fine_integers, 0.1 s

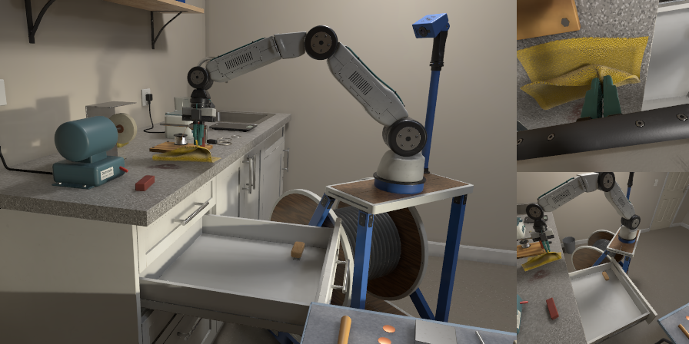R -158 -638 359, 14 -12 -98, 64 77 0, 4. Camera 1260 -1239 657, -83 50 -26, 51 86 2
-15811,-63752,35909,10092,27955,-928,420

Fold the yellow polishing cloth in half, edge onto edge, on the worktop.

-15131,-62180,35457,11424,27530,-945,0
